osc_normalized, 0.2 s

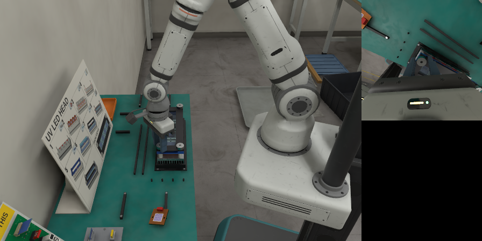R 434 114 899, 0 0 -100, 84 -55 0, 32. Base. Camera 86 811 1600, 29 -74 -61, -93 -36 -1

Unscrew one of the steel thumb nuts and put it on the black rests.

[-0.006, -0.002, -0.003, 0.000, 0.000, 0.263, 1.00, 0.000, 0.000, 0.000]
